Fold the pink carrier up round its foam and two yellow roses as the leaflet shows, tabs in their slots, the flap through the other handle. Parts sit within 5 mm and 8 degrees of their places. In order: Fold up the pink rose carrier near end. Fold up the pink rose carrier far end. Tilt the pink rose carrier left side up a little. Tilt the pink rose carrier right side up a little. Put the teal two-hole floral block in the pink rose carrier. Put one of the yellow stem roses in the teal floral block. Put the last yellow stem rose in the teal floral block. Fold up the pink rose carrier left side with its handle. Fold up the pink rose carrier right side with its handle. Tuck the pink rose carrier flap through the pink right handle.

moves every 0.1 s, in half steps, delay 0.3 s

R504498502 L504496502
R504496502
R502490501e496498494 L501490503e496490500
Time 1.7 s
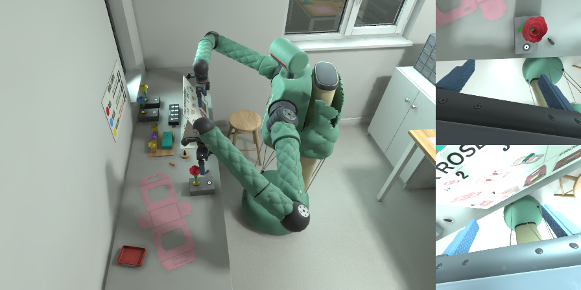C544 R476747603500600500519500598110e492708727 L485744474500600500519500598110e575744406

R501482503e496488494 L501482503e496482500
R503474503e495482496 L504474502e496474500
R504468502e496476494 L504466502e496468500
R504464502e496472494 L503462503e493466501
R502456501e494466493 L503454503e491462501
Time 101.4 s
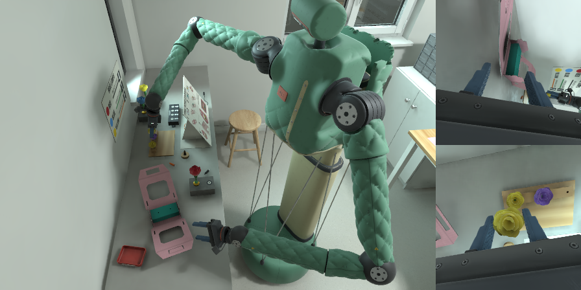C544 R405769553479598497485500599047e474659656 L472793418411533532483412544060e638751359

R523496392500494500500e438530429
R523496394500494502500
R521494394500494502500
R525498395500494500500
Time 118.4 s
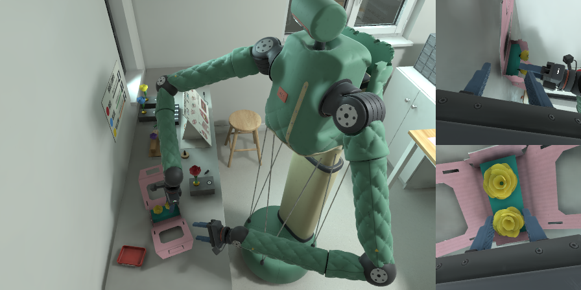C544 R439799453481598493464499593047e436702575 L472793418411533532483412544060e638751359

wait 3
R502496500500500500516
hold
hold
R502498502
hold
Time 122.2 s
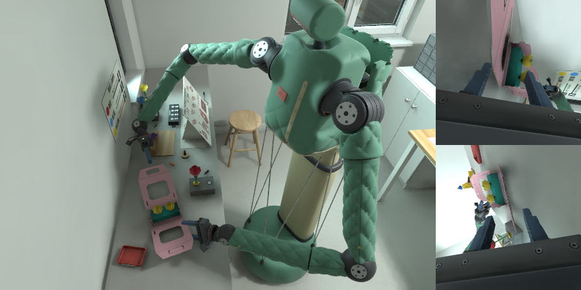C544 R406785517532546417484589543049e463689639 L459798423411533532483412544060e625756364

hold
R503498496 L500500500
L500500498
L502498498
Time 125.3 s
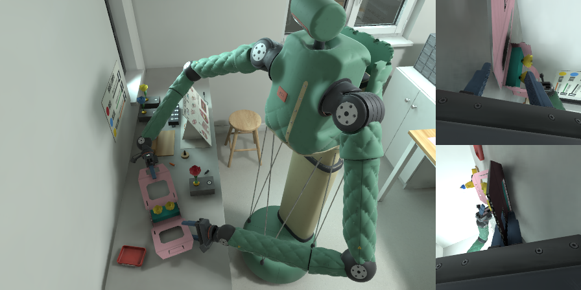C544 R415795495534539414486592536001e465711628 L459798423411533532483412544060e625757364

hold
R504496501
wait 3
R503492496504500503500
R505488495508500503500
R505484493512500504500
R507480491515500506500
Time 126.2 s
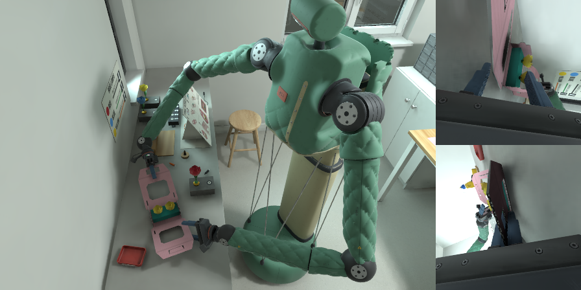C544 R415795495533539414486592536001e466711629 L459798423411533532483412544060e625757364

R508472489519500509500
R508470487521500509500
R509472483523500510500
R509472483523500510500
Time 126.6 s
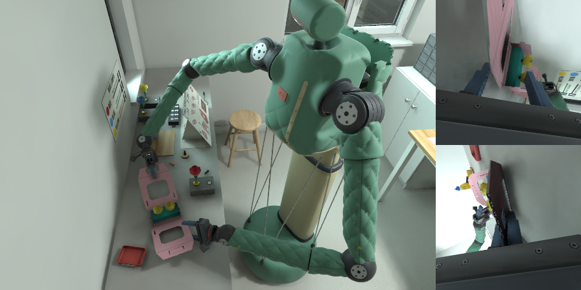C544 R415792494532547418483588544001e463706629 L459798423411533532483412544060e625757364

R509472481523500510500e469464481
R509474479523500508500
R511474480523500508500
R514474478523498510500
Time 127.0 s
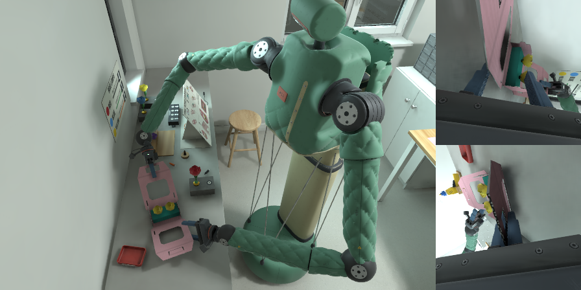C544 R417786490528562427477579558001e459697630 L459798423411533532483412544060e625757364

R512476478523498510500
R512478476523500510500
R512478476523500510500
R512480476523500510500
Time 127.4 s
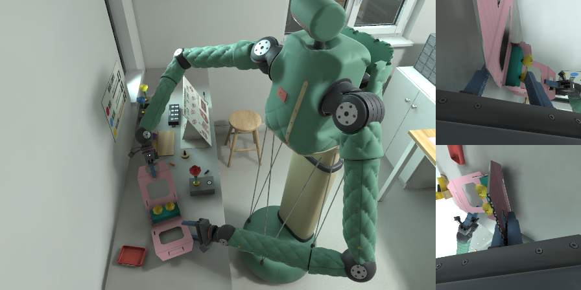C544 R418782486524575438473566570001e453690626 L459798423411533532483412544060e625757364

R512482474523500510500
R514482474523500510500
R514484474523500510500e468492446
R512486474521500509500
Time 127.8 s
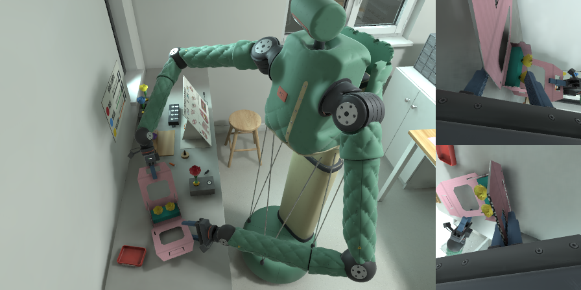C544 R420777481518586452469552580001e448686620 L459798423411533532483412544060e625757364

R513488472523500510500
R515488470523500510500
R515490470523500510500
R515492470523500510500
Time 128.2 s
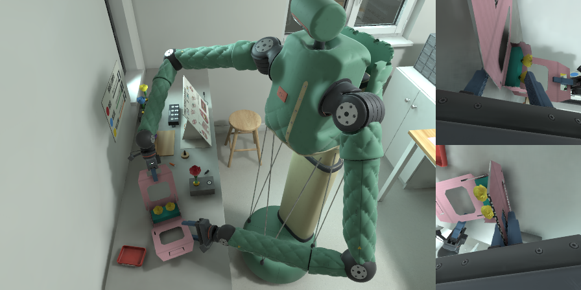C544 R423774475513593466466536587001e442684611 L459798423411533532483412544060e625757364

R515494470523498510500
R515496470523498510500
R517498470523500510500
R517500470523500510500
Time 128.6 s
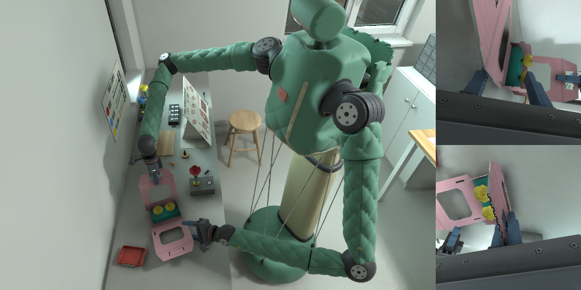C544 R425772469506598483465518592001e437684599 L459798423411533532483412544060e625757364

R515502472521498509500
R515504472523498510500e483502418
R515506472523500510500e485502415
R517508472521500509500e489506415
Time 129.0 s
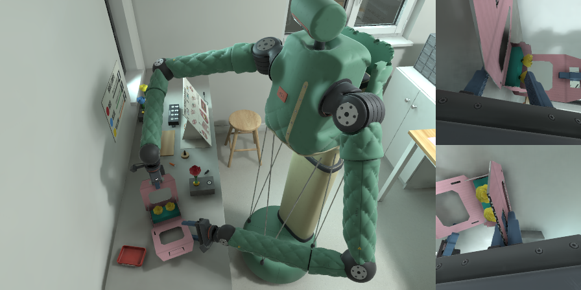C544 R428771462500600500464500593001e432684585 L459798423411533532483412544060e625757364

R514508476519500507500e492504424
R513508480517498507500e495506430
R510508487513498506500
R507506493508500503500
